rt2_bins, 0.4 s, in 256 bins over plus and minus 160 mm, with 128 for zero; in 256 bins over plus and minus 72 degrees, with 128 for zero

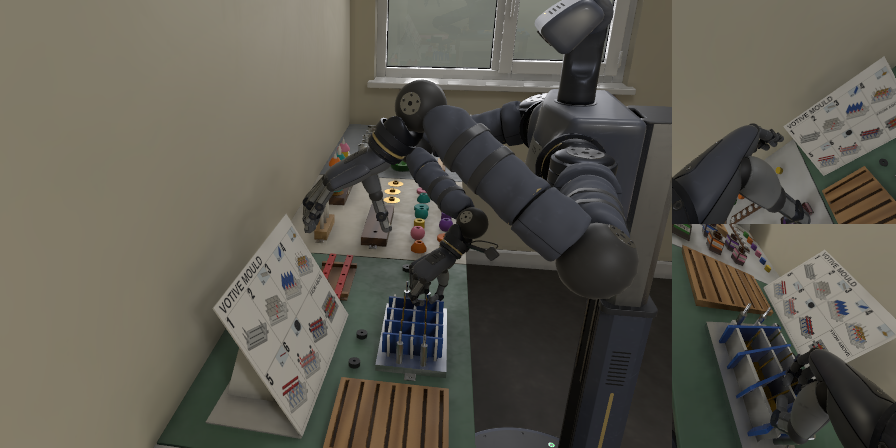R 324 46 67, 12 2 -99, 79 60 10, 6, tips 18 31 106, 19 61 108, 6 44 67, -10 42 59, -22 41 53. L 449 400 426, 0 0 -100, -100 0 0, 96, tips 15 12 123, 21 -106 124, 4 -106 125, -13 -107 122, -28 -104 102. Base. Camera 319 1250 813, 16 -90 -41, -98 -17 -1

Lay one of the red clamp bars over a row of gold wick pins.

0 128 128 128 128 128 128 242 127 129 128 128 128 128 128 128 131 128 127 132 128 127 132 128 128 128 128 128 128 0 128 128 128 128 128 128 128 128 128 128 128 128 128 128 128 128 128 128
